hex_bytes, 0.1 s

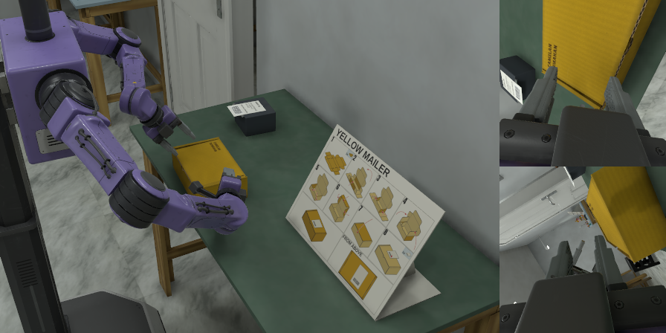R -74 955 1363, -5 18 98, -27 94 -19, 30. L -211 960 1556, 53 81 26, -75 59 -31, 60. Base. Camera 1091, -1 56 83, 100 1 0

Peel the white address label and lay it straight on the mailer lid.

800800800800800800AEC73875D8988407A48015B8800800800
